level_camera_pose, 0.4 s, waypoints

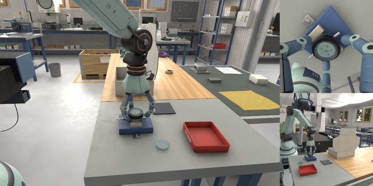R -9 315 522, 0 100 0, 37 0 -93, 68, tips 0 -42 146, 36 21 147, -37 21 147. Base. Camera 376, 1 41 91, 100 -2 0
R498579381500600500537500407068t500500500i500500500m500500500 B500500500

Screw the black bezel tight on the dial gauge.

R498579381500600500596500471069i501501500
